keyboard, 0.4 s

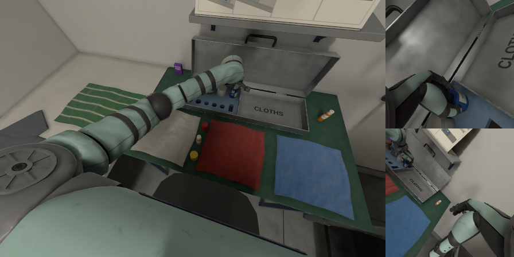R 506 218 22, 0 100 0, 29 0 96, 81, tips 13 -10 103, 18 89 104, 3 90 105. L 190 484 468, 0 100 0, -56 0 -83, 31, tips 13 -16 104, 18 -59 105, 3 -60 105. Base. Head 17 54. Camera 541, -4 88 47, 100 4 0

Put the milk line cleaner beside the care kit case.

L> a1 f1 x15 thumb 0 6 1 index 1 -4 1
